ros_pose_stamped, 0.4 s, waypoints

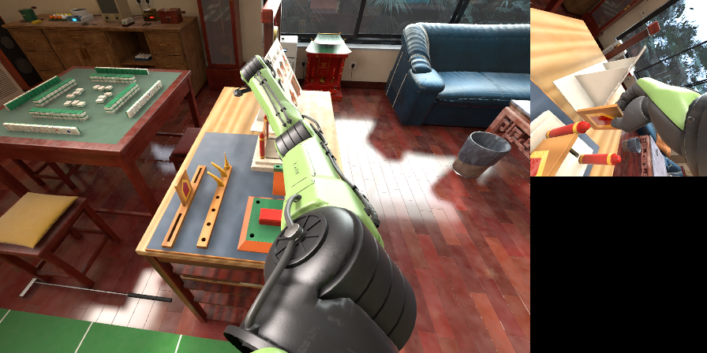R 411 -785 173, -33 -30 -90, 45 -88 13, 4, tips 15 38 125, 24 57 125, 7 57 126, -10 40 61. Base. Head -62 46. Camera 73 -71 601, 34 -61 -72, -88 -48 -1
pose: {position: {x: 0.4106, y: -0.7848, z: 0.1727}, orientation: {x: 0.950, y: 0.215, z: -0.197, w: 0.114}}
gripper: {position: 0.0038}
thumb: {thumb_x: 0.0153, thumb_y: 0.0380, thumb_z: 0.1248}
index: {index_x: 0.0237, index_y: 0.0566, index_z: 0.1253}
middle: {middle_x: 0.0066, middle_y: 0.0570, middle_z: 0.1256}
ring: {ring_x: -0.0098, ring_y: 0.0404, ring_z: 0.0612}
base: {forward: 0.0000, left: 0.0000, turn_left: 0.000}
head: {pan: -1.073, tilt: 0.804}

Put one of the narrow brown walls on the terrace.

pose: {position: {x: 0.3928, y: -0.7673, z: 0.1513}, orientation: {x: 0.954, y: 0.193, z: -0.223, w: 0.061}}
gripper: {position: 0.0000}
thumb: {thumb_x: 0.0151, thumb_y: 0.0429, thumb_z: 0.1229}
index: {index_x: 0.0235, index_y: 0.0541, index_z: 0.1247}
middle: {middle_x: 0.0064, middle_y: 0.0546, middle_z: 0.1245}
ring: {ring_x: -0.0098, ring_y: 0.0410, ring_z: 0.0607}
base: {forward: 0.0000, left: 0.0000, turn_left: -0.001}
